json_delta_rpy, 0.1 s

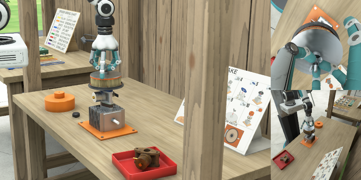R 473 -41 991, 0 0 -100, 99 -10 0, 12, tips 0 -13 132, 89 -29 145, 9 11 131, -7 12 132, -89 -29 146. Base. Camera 31 -1671 1395, 32 91 -28, 94 -33 0

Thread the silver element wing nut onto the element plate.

{"arm": {"grip": 0.05, "thumb": {"thumb_x": 0.0, "thumb_y": -3.0, "thumb_z": 1.7}, "middle": {"middle_x": 1.4, "middle_y": -0.2, "middle_z": 0.9}, "ring": {"ring_x": 1.0, "ring_y": 2.0, "ring_z": 1.0}}}
